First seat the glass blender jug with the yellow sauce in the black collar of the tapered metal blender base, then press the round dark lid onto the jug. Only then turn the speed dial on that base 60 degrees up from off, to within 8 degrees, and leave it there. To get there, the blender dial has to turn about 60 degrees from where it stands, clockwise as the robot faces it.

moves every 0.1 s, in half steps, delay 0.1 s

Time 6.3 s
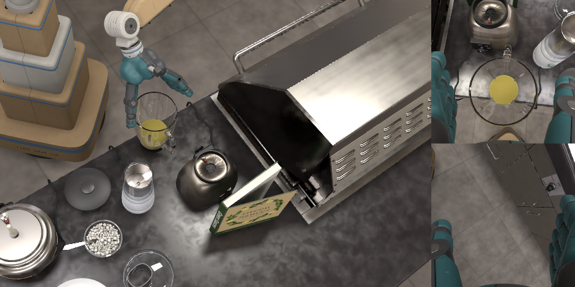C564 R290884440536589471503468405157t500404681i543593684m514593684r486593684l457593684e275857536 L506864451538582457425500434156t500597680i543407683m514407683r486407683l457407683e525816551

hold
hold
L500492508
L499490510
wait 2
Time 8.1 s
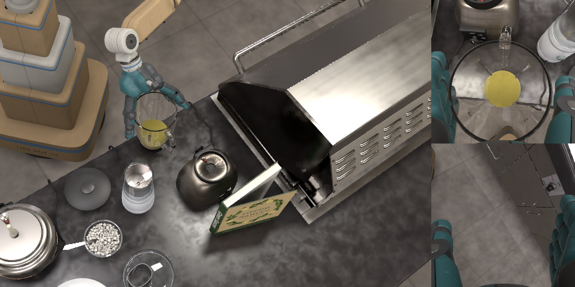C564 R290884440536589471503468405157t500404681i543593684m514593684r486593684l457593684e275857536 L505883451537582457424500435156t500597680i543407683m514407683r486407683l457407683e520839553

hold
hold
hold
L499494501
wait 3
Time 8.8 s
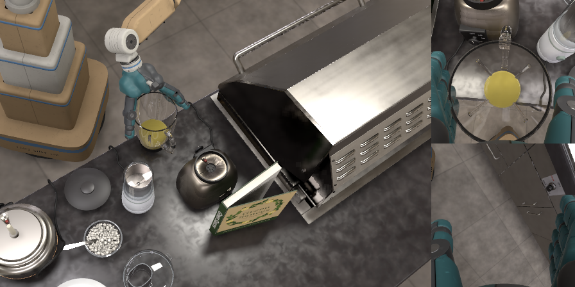C564 R290884440536589471503468405157t500404681i543593684m514593684r486593684l457593684e275857536 L505883451537582457424500435156t500597680i543407683m514407683r486407683l457407683e520839553

Lt500494500i500506500m500506500r500506500l500506500
Lt500489500i500511500m500511500r500511500l500511500
Lt500488500i500512500m500512500r500512500l500512500
Lt500490500i500511500m500498500r500511500l500511500
Lt500490499i500512500r500512500l500512500
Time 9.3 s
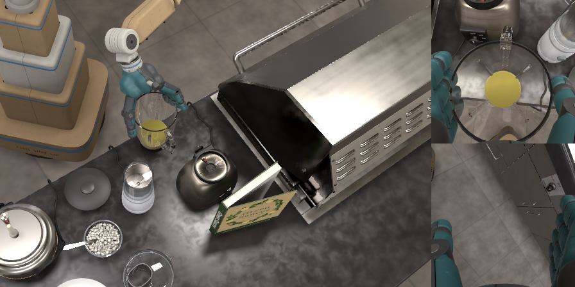C564 R290884440536589471503468405157t500404681i543593684m514593684r486593684l457593684e275857536 L506883451537582457424500435144t500587681i543417684m514417684r486417684l457417684e520839553

Lt500497500i500502500m500499500r500502500l500502500
L496494501t500495502i500503501m500504501r500503501l500503501
Lt500488504i500506502m500507502r500506502l500506502
Lt500480504i500509502m500510502r500510502l500509502
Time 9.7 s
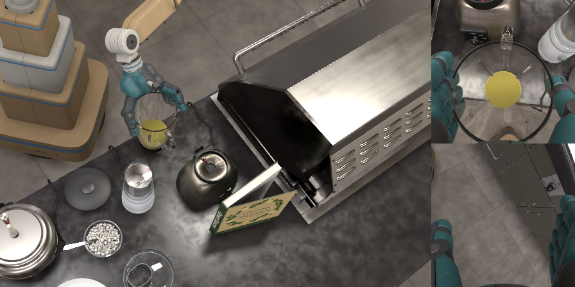C564 R290884440536589471503468405157t500404681i543593684m514593684r486593684l457593684e275856536 L506883451537582457424500435139t500583681i543418684m514418684r486418684l457418684e519839553

Lt500481504m500510502
Lt500481503i500510502m500511502r500511502l500510502
Lm500511502
hold
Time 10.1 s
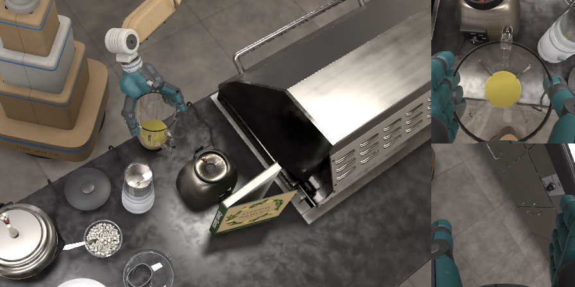C564 R290884440536589471503468405157t500404681i543593684m514593684r486593684l457593684e275856536 L506883451537582457424500435135t500580682i543419684m514419684r486419684l457419684e519839553

hold
L499474501
L501452499
L508430489
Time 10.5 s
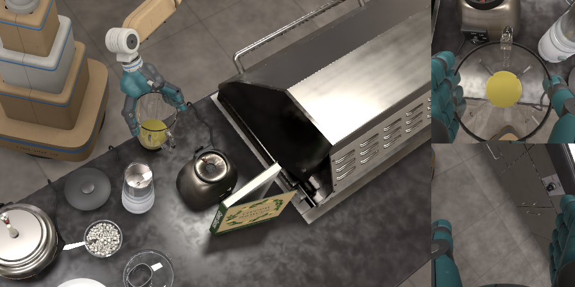C564 R290884440536589471503468405157t500404681i543593684m514593684r486593684l457593684e275857536 L506882451537582457424500435133t500579682i543420684m514420684r486420684l457420684e520838553

L516418484
L527400473
L537396463
L541402459499500499500
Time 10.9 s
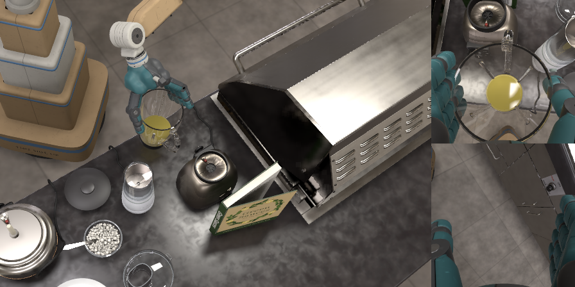C564 R290884440536589471503468405157t500404681i543593684m514593684r486593684l457593684e274857536 L511866445537582457424500435133t500579682i543420684m514420684r486420684l457421684e523825549

L544408459
L545406460
L548408463497498497500
L552416464
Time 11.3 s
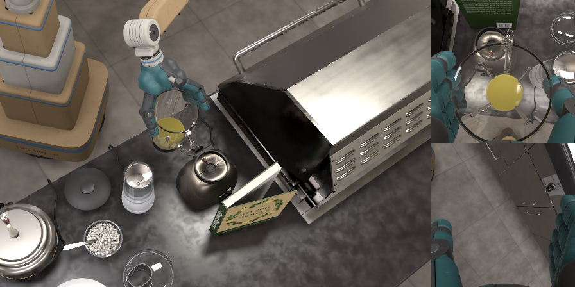C564 R290884440536589471503468405157t500404681i543593684m514593684r486593684l457593684e274857536 L521848435537582457424500435133t500579682i543420684m514420684r486420684l457421684e522817542

L559424460497502497500
L566442456496506499500
L575460453496508499500
L578476453497508497500
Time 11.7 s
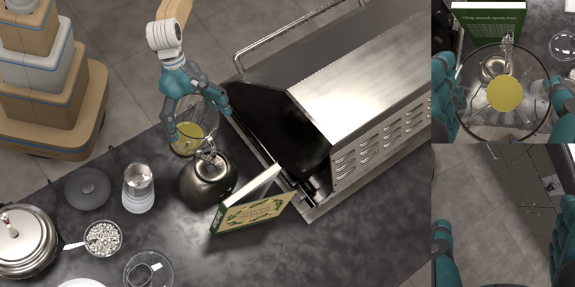C564 R290884440536589471503468405157t500404681i543593684m514593684r486593684l457593684e274857537 L535836425536582455422500437133t500579682i543420684m514420684r486420684l457421684e518815532

L573484455497510497500
L551498469497508497500
L528508483496504496500
L510514496
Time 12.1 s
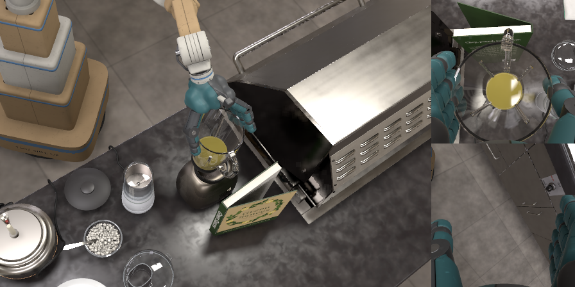C564 R290884439536589471503468405157t500404681i543593684m514593684r486593684l457593684e274857537 L551837415533582453419500442133t500579682i543420684m514420684r486420684l457421684e512815523

L501514504497500497500
L497504508
hold
hold
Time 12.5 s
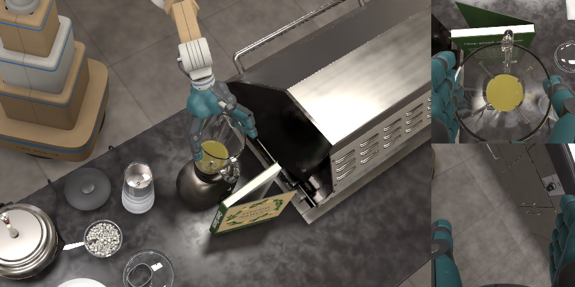C564 R290884440536589471503468405157t500404681i543593684m514593684r486593684l457593684e274857537 L552841414534581452418500442133t500579682i543420684m514420684r486420684l457421684e512818523

hold
hold
L500488506
L504488504
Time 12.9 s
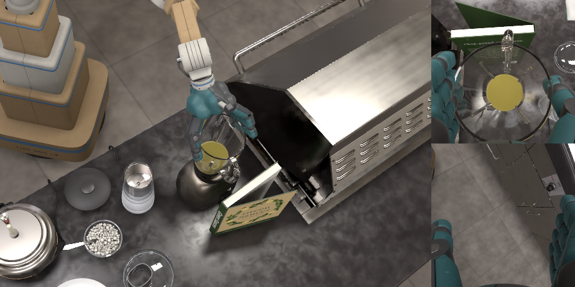C564 R290884440536589471503468405157t500404681i543593684m514593684r486593684l457593684e274857537 L552841414534581452418500442133t500579682i543420684m514420684r486420684l457421684e512818523

L506488503
L506488503
L504490504
L503492506
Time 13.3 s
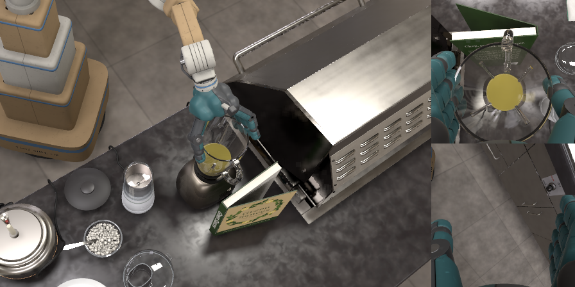C564 R290884440536589471503468405157t500404681i543593684m514593684r486593684l457593684e274857537 L554842413534581452418500442133t500579682i543420684m514420684r486420684l457421684e511818521

L499492507
L497494508
L497498508
L497498508
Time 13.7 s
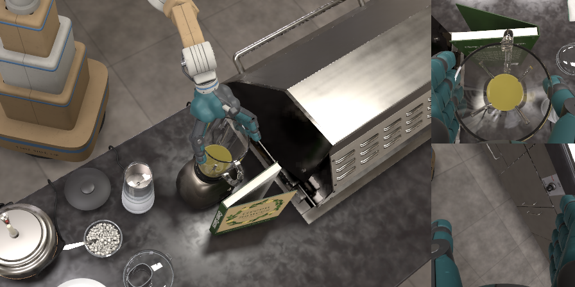C564 R290884440536589471503468405157t500404681i543593684m514593684r486593684l457593684e274857537 L555843412534581452418500442133t500579682i543420684m514420684r486420684l457421684e511818521

L497498508
L496496507
L494496509
L494496509
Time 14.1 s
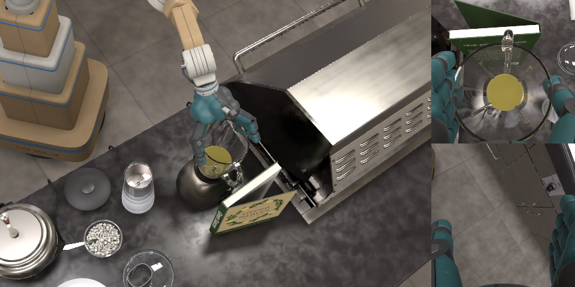C564 R290884440536589471503468405157t500404681i543593684m514593684r486593684l457593684e274857537 L555846412534581452418500442133t500579682i543420684m514420684r486420684l457421684e511819521

L496496510
L497498508
L497504508
L499508507
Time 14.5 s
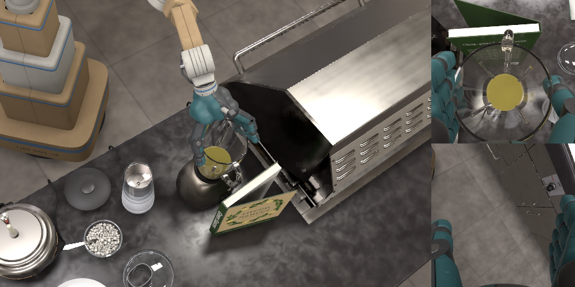C564 R290884440536589471503468405157t500404681i543593684m514593684r486593684l457593684e274857537 L554847412535580452418500442133t500579682i543420684m514420684r486420684l457421684e511820522

L496490507500500500500
L499490504
hold
R497496506
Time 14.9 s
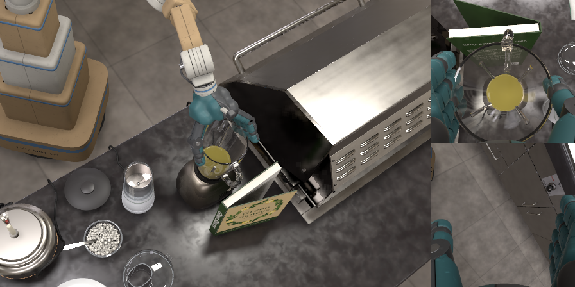C564 R290884440536589471503468405157t500404681i543593684m514593684r486593684l457593684e275857536 L554846412535580452418501442133t500579682i543421684m514421684r486421684l457421684e511820522

hold
hold
L499490507499500501500
L497490508
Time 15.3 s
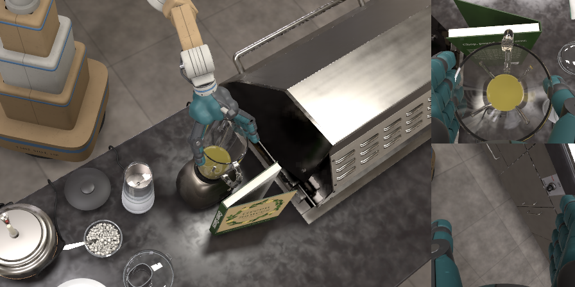C564 R290884440536589471503468405157t500404681i543593684m514593684r486593684l457593684e274857537 L554847412535581452418501442133t500579682i543421684m514421684r486421684l457421684e511820522

L494490509
L490492510
L489492509
L490494507
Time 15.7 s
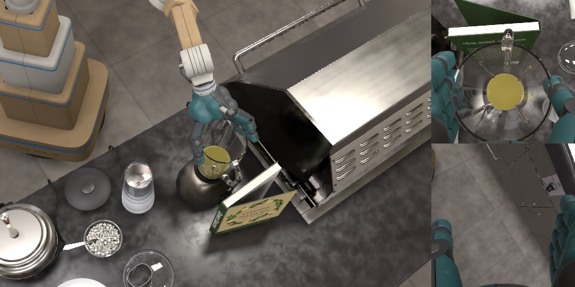C564 R290884440536589471503468405157t500404681i543593684m514593684r486593684l457593684e274857537 L553847413535580452418501442133t500579682i543421684m514421684r486420684l457421684e512820523

L494496506
L494498506
hold
hold
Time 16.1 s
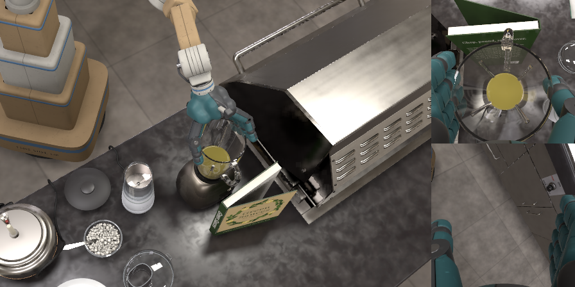C564 R290884440536589471503468405157t500404681i543593684m514593684r486593684l457593684e274857537 L553847413535580452418502442133t500579682i543421684m514421684r486420684l457421684e512821523

L499496504
L496490507500500500500
hold
hold
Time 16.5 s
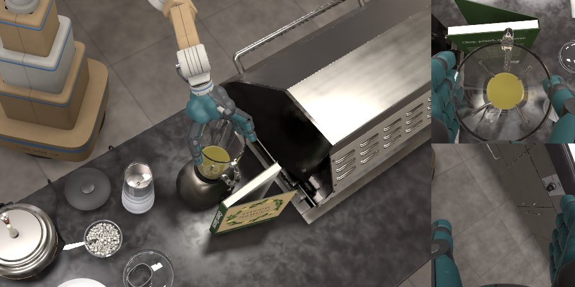C564 R290884440536589471503468405157t500404681i543593684m514593684r486593684l457593684e274857536 L552847413536580452418503442133t500579682i543421684m514421684r486421684l457421684e512821523

hold
hold
L494488509500500500500
hold
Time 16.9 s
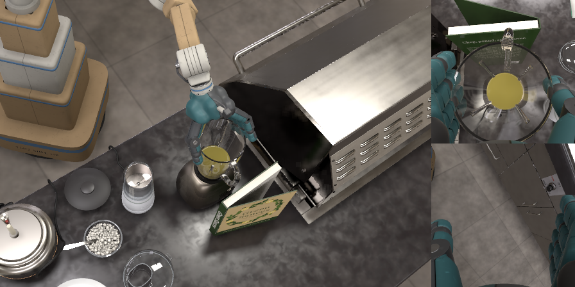C564 R290884440536589471503468405157t500404681i543593684m514593684r486593684l457593684e274857537 L552847413536580452418502442133t500579682i543421684m514421684r486421684l457421684e512821523

hold
hold
L494488509500500500500
hold
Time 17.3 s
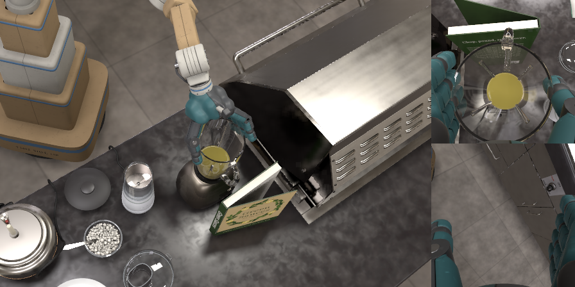C564 R290884440536589471503468405157t500404681i543593684m514593684r486593684l457593684e274857537 L552847413536580452418503443133t500579682i543421684m514421684r486421684l457421684e512821524

hold
hold
hold
L497494506t500491502i500504501m500504501r500504501l500504501
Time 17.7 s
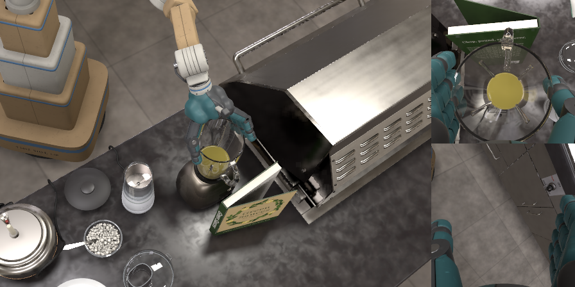C564 R290884440536589471503468405157t500404681i543593684m514593684r486593684l457593684e274857537 L552847414537580452418503443133t500579682i543421684m514421684r486421684l457421684e512821524

Lt500501500i500501500m500501500r500501500l500501500
Li500499500m500499500r500499500l500499500
Lt500501500i500498500m500498500r500498500l500498500
Lt500501500i500498500m500498500r500498500l500498500
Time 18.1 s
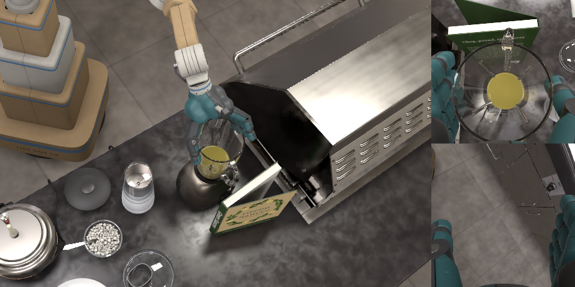C564 R290884440536589471503468405157t500404681i543593684m514593684r486593684l457593684e274857537 L552847414537580452418503443137t500582681i543419684m514419684r486419684l457419684e512821524

Lt500502500i500497500m500497500r500497500l500497500
Lt500510500i500492500m500491500r500491500l500492500
Lt500511500i500492500r500491500l500492500
Lt500511499r500492500
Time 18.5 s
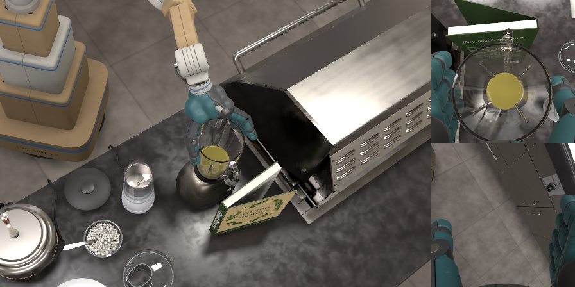C564 R290884440536589471503468405157t500404681i543593684m514593684r486593684l457593684e274857536 L552847413536580452418503443148t500587681i543413684m514413684r486413684l457413684e512821523

Lt500505499r500497500
hold
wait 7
L501492504499500501500
L504484501499500504500
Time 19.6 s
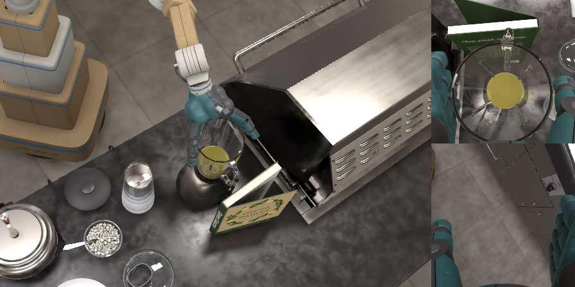C564 R290884440536589471503468405157t500404681i543593684m514593684r486593684l457593684e274857536 L552847414536580452418503443156t500594681i543409684m514409684r486409684l457409684e512821523

L506464500497500506500
L500438503
L483424509501502499500
L451426513504506496500
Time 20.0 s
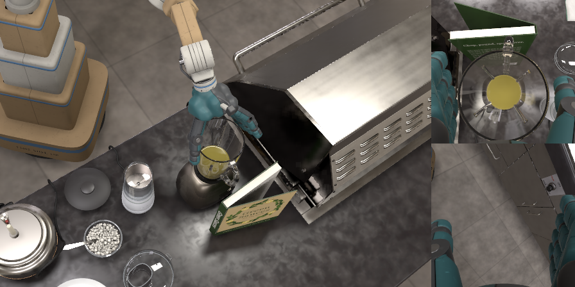C564 R290884440536589471503468405157t500404681i543593684m514593684r486593684l457593684e274857536 L553840413534581451418500443156t500594681i543409684m514409684r486409684l457409684e511817521

L422442516504512493500
L405464521506516491500
L395482523507518493500
L394494519506518494500
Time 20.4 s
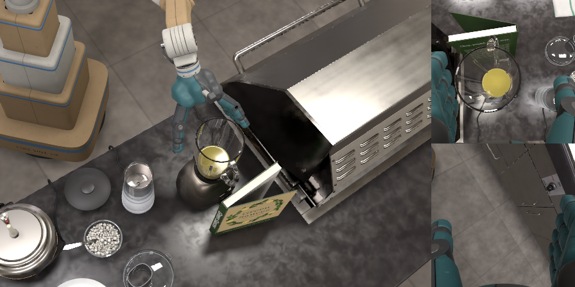C564 R290884440536589471503468405157t500404681i543593684m514593684r486593684l457593684e274857536 L538829416534581451414506449156t500594681i543409684m514409684r486409684l457409684e512815522

L391506513506518497500
L393518509504518501500
L394530505501518504500
L398540500500516506500
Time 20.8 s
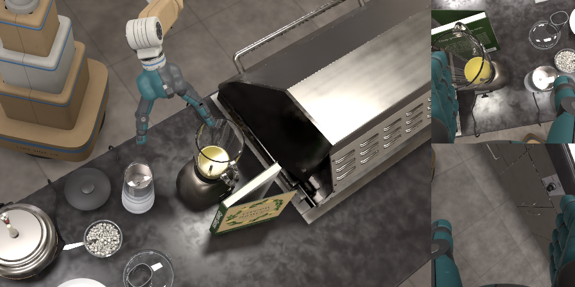C564 R290884440536589471503468405157t500404681i543593684m514593684r486593684l457593684e275857536 L516830418531581450408511461156t500594680i543409684m514409684r486409684l457409684e510820521

L402546499499514507500
L404550495497514508500
L404550495497514508500
L404552495496516507500
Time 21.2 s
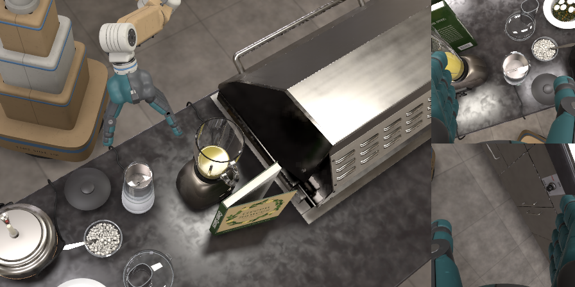C564 R290884440536589471503468405157t500404681i543593684m514593684r486593684l457593684e275857536 L495840417522581446405507471156t500594680i543409684m514409684r486409684l457409684e505831519

L405550496496514507500
L405550496497514508500
L407552495497516508500
L411558493497516506500
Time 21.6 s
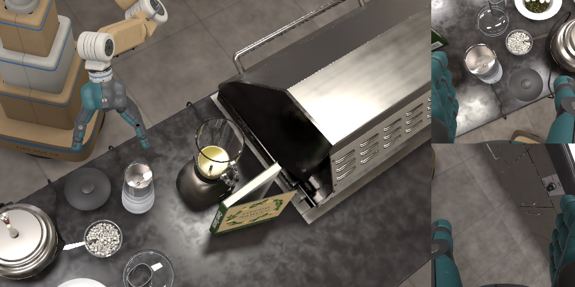C564 R290884440536589471503468405157t500404681i543593684m514593684r486593684l457593684e275857536 L474852415512581442402501481156t500594680i543409684m514409684r486409684l457409684e496845516

L419564490496518504500
L429576489494524500500
L449588486494528497500
L467596485496530493500
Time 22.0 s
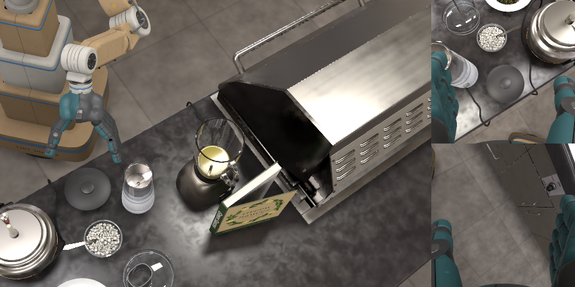C564 R290884440536589471503468405157t500404681i543593684m514593684r486593684l457593684e275857536 L457867411502579439400499496156t500594680i543409684m514409684r486409684l457409684e484859517

L487600482496532490500
L501604479494534489500
L511600480494532486500
L514594483494530486500
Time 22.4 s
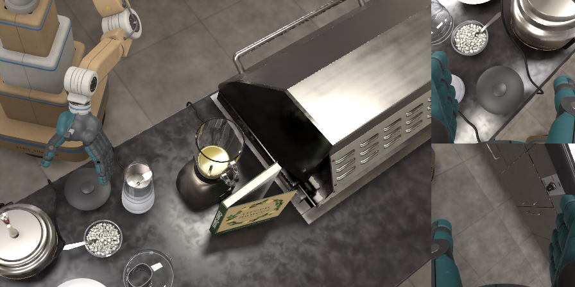C564 R290884440536589471503468405157t500404681i543593684m514593684r486593684l457593684e275857536 L452889406493578438402507520156t500594680i543409684m514409684r486409684l457409684e478868523

L511578486494526489500
L510556490496518493500
L507528496497510494500
L504510501
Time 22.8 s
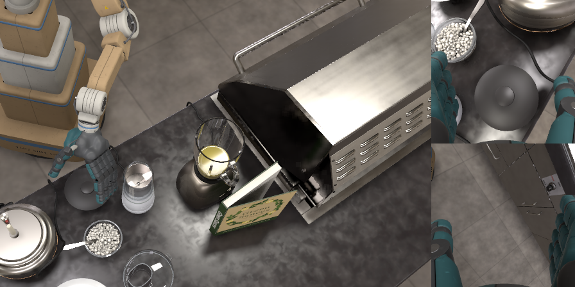C564 R290884440536589471503468405157t500404681i543593684m514593684r486593684l457593684e275857536 L454906402487577437409516537156t500594680i543409684m514409684r486409684l457409684e476871526

hold
hold
hold
L501514501t500496500i500504500m500504500r500504500l500504500
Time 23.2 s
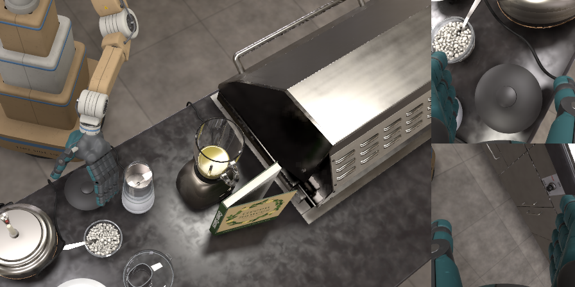C564 R290884440536589471503468405157t500404681i543593684m514593684r486593684l457593684e275857536 L454908402487576437409517539156t500594680i543409684m514409684r486409684l457409684e476872526

L503532500t500495502i500502501m500502501r500502501l500502501
L501536501t500498500i500501500m500501500r500501500l500501500
L501528501t500498501i500501500m500501500r500501500l500501500
L500524503t500490503i500504501m500504501r500504501l500504501
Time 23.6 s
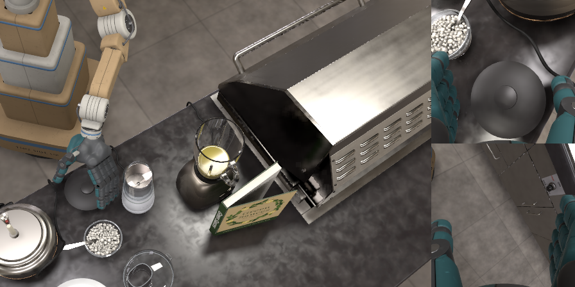C564 R290884440536589471503468405157t500404681i543593684m514593684r486593684l457593684e275857536 L455914401487577437409517539154t500591681i543411684m514411684r486411684l457411684e474873526

L499522504t500499499i500502499m500502499r500502499l500502499
L499520504t500494501i500501500m500501500r500501500l500501500
L500518503t500503498i500499499m500499499r500499499l500499499
L500510503t500498500i500501500m500501500r500501500l500501500
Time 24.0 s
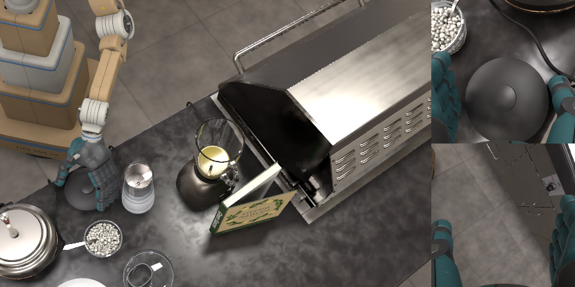C564 R290884440536589471503468405157t500404681i543593684m514593684r486593684l457593684e275857536 L455920401487576437409517539147t500586682i543413684m514413684r486413684l457413684e473874527

Lt500504498i500500499m500500499r500500499l500500499
Lt500504499
Lt500505499
Lt500504498
Lt500503498
L500498503
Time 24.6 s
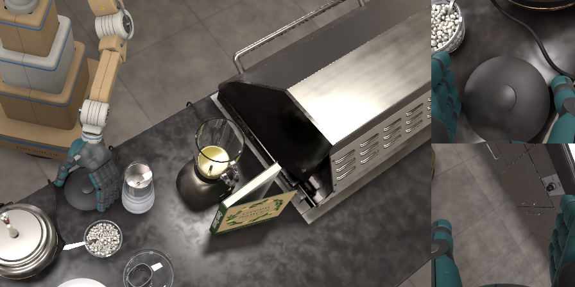C564 R290884440536589471503468405157t500404681i543593684m514593684r486593684l457593684e275857536 L455921401487576437409517538151t500590680i543413683m514413683r486413683l457413683e472874527

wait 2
Lt500496500i500504500m500504500r500504500l500504500
L499494504t500490501i500510501m500510501r500510501l500510501
Lt500485501i500513500m500513500r500513500l500513500
L500494503t500486501i500512500m500512500r500512500l500512500
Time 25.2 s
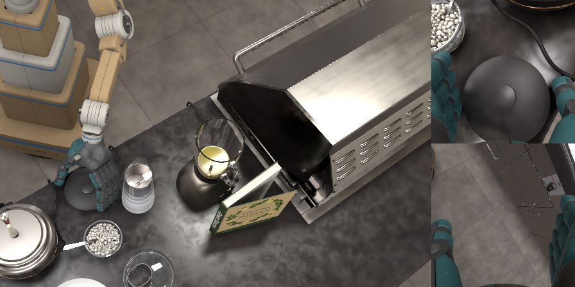C564 R290884440536589471503468405157t500404681i543593684m514593684r486593684l457593684e275857536 L455921401487577437409517538146t500589680i543417683m514417683r486417683l457417683e472874527

Li500512500m500512500r500512500l500498500
Lt500501500i500513500m500513500r500513500
Lt500501501i500513500m500513500r500513500
Li500513500m500513500r500513500
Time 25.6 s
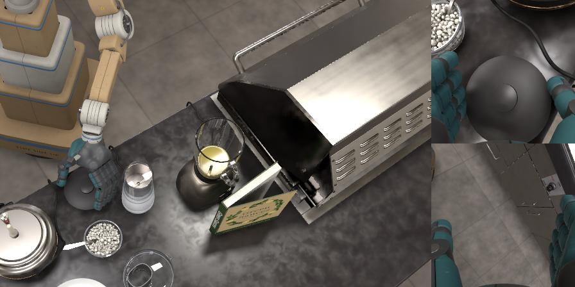C564 R290884440536589471503468405157t500404681i543593684m514593684r486593684l457593684e275857536 L455921401487577437409517538131t500583679i543426683m514426683r486426683l457426683e472874527

Li500512500m500512500r500512500
Li500512500m500512500r500512500
Li500512500m500512500r500512500
hold
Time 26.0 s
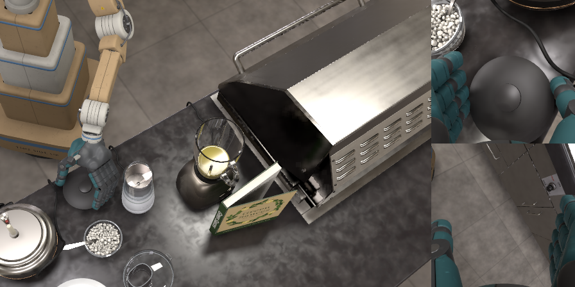C564 R290884440536589471503468405157t500404681i543593684m514593684r486593684l457593684e275857536 L455921401488576437409517538129t500588679i543433684m514433684r486433684l457432684e472874527

Li500499500m500499500r500499500l500497500
Lt500492503i500500499m500500499r500500499l500499500
Lt500489503i500501500m500501500r500501500l500501500
Lt500489503i500503500m500503500r500503500l500503500
Lt500491502
Ll500504500
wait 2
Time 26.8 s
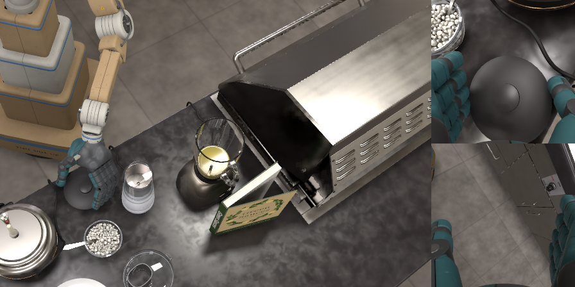C564 R290884440536589471503468405157t500404681i543593684m514593684r486593684l457593684e275857536 L455921401488576437409517538125t500583680i543432683m514432683r486432683l457432683e472874527

hold
L499474504i500504500m500504500r500504500l500505500
L499448507500498500500
L496426516500496500500
L493414527500492500500
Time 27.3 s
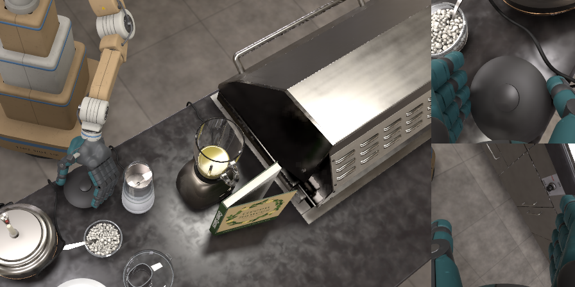C564 R290884440536589471503468405157t500404681i543593684m514593684r486593684l457593684e275857536 L455916402488576437409517538123t500583680i543434683m514434683r486434683l457434683e474874527

L489402534500490500500t500493502l500505501
L486396537500490500500
L494394537500488500500
L506392531501486499500
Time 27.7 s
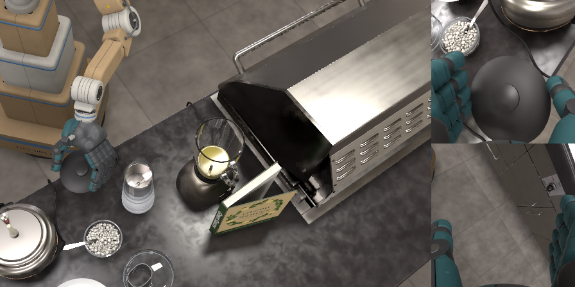C564 R290884440536589471503468405157t500404681i543593684m514593684r486593684l457593684e275857536 L453897409492576436407517532122t500582681i543434683m514434683r486434683l457434683e478872529

L526392523501484499500
L541396513500482500500
L559406505500480500500
L571412497501480499500
